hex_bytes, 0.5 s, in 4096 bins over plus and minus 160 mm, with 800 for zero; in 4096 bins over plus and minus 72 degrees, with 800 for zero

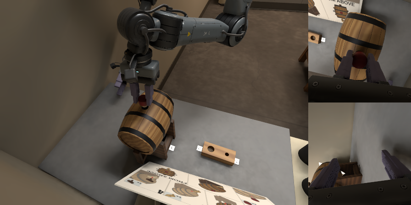R -238 581 595, -31 28 -91, -20 92 35, 94. L -67 366 326, -5 98 -19, -96 0 30, 32. Base. Camera 1455, -7 76 64, 100 9 0

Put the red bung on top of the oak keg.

8008008008008008000007D88078D57FF7F2800FFF800800800
